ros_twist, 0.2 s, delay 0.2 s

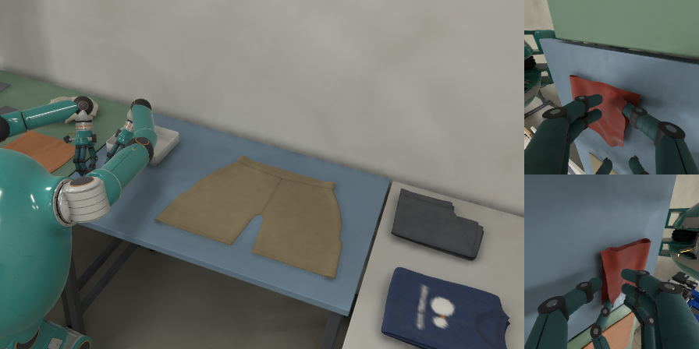R 522 -21 859, -57 18 -80, -82 -3 57, 27, tips 0 -22 145, 12 21 146, -12 21 146. L 487 70 835, -45 -29 -85, 88 0 -47, 26, tips 0 23 146, 12 -21 147, -12 -21 147. Base. Camera -862 -976 2093, 77 22 -60, 34 -94 9

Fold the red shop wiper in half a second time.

right_twist: {linear: {x: 0.000, y: 0.000, z: 0.000}, angular: {x: 0.00, y: 0.00, z: 0.00}}
right_gripper: {position: 0.027}
right_thumb: {thumb_x: 0.000, thumb_y: 0.000, thumb_z: 0.000}
right_index: {index_x: 0.000, index_y: 0.000, index_z: 0.000}
right_middle: {middle_x: 0.000, middle_y: 0.000, middle_z: 0.000}
left_twist: {linear: {x: 0.002, y: 0.000, z: 0.000}, angular: {x: 0.00, y: 0.00, z: 0.00}}
left_gripper: {position: 0.025}
left_thumb: {thumb_x: 0.000, thumb_y: 0.000, thumb_z: 0.000}
left_index: {index_x: 0.000, index_y: 0.000, index_z: 0.000}
left_middle: {middle_x: 0.000, middle_y: 0.000, middle_z: 0.000}
cmd_vel: {linear: {x: 0.000, y: 0.000}, angular: {z: 0.00}}
